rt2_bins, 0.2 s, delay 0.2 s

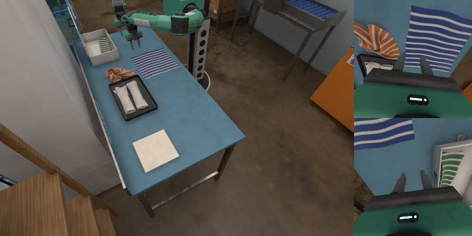R 546 -38 164, 0 -1 -100, 100 1 0, 41. L 539 181 171, 0 -1 -100, -100 1 0, 40. Base. Camera 865 1416 967, -28 -53 -80, -88 48 -1

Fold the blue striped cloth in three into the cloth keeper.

0 105 143 120 128 128 128 161 106 143 119 128 128 128 162 128 128 128
